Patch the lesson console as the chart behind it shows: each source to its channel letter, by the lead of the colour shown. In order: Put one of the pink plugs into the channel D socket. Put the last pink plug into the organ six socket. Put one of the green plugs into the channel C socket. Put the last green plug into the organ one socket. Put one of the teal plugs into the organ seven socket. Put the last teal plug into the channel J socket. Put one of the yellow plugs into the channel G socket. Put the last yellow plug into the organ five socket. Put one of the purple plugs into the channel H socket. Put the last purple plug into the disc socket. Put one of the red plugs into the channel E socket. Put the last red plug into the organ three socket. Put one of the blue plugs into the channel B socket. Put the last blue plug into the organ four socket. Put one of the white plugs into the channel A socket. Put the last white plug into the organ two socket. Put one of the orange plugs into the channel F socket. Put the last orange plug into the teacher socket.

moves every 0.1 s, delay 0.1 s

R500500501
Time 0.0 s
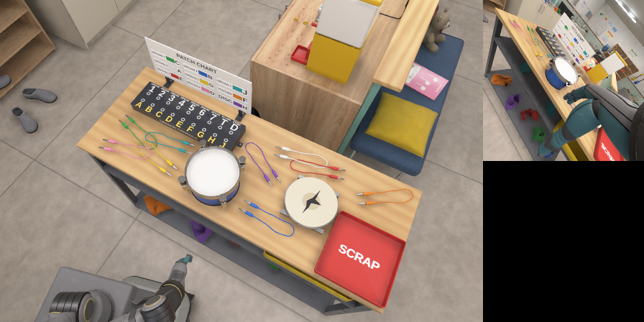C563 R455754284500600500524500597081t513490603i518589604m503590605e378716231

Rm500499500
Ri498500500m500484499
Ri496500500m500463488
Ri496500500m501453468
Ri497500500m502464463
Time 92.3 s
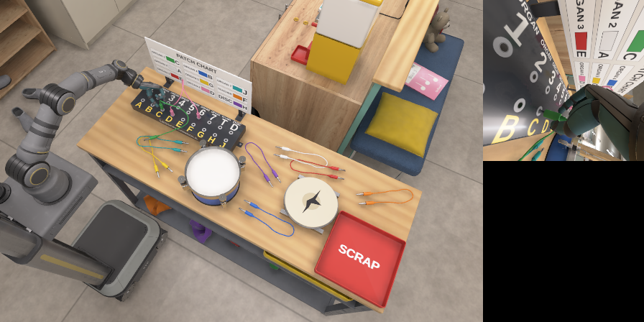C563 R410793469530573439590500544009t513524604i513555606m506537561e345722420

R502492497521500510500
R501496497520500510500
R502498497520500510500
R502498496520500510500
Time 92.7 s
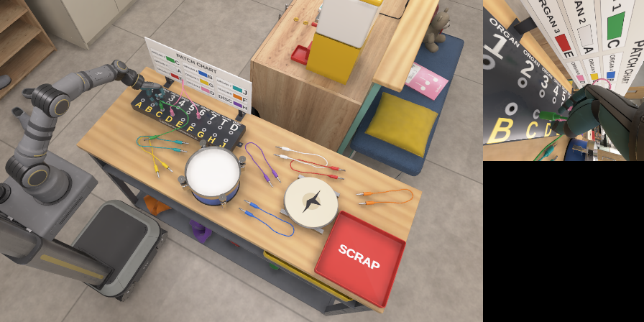C563 R410790469521589458590500544009t513524604i513555606m506537562e346713412

R502498496520500510500t500503500i500497500
R501498496520500510500t500505500i500494500
R502499497519500509500
R501499498514500506500t499504500i500496500
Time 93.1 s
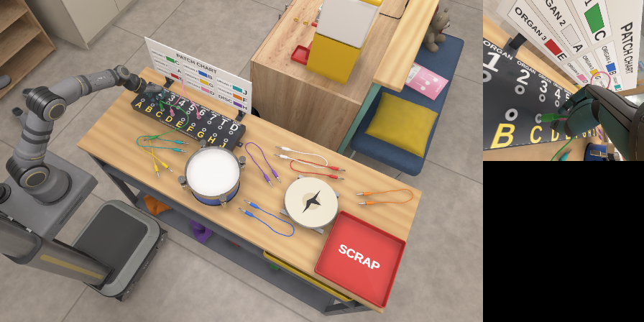C563 R410790469510597479590500544006t513526604i513552606m506537562e347708405

Rt500503499i501495498
Rt501511496i502488495m500500498
R501501500t500501499i500497499m499500500
R501505500500500501500t501509497i502491497m500500499
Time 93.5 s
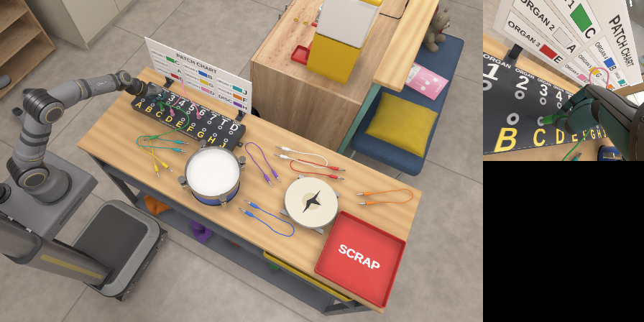C563 R410790469505599491590499544000t513530604i514546604m506537562e348706401

R500510500t502518493i503482492m500500498
R500516500t503524489i505477487m500500497
R500520500i504477488
R500523499t503522490i503478488m500500497
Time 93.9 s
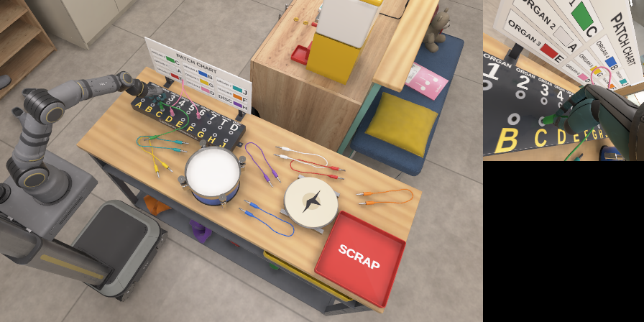C563 R410792469505600492590499544000t512532603i515545604m505537559e348707402

R501523498t504521491i504480489
R501519498t504519492i504481491m500500497
Rt504517493i503484492
Rt503514495i502487495m500500498
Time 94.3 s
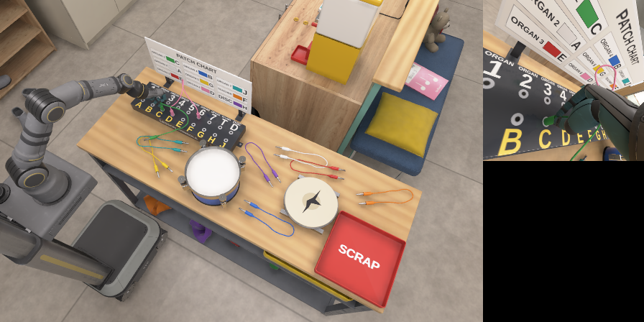C563 R410794469506600493590498544000t511531603i514544604m505537556e349708403

Rt502509497i501492497m500500498
Rt502505499i501497499m500500499
R500518497m500500501
Rt502507499i501495499m500500502
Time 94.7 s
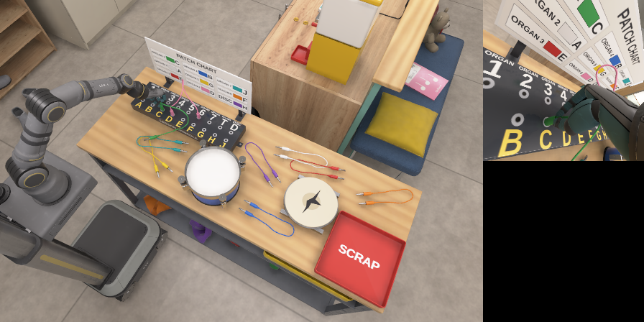C563 R410795470506600492590498544000t511530604i514544604m505537554e349708404

R500511497t502506499i500496499m500500503
R501502497
R501498497t502504499i500497499
R501497497t502499500i500503500m500500502
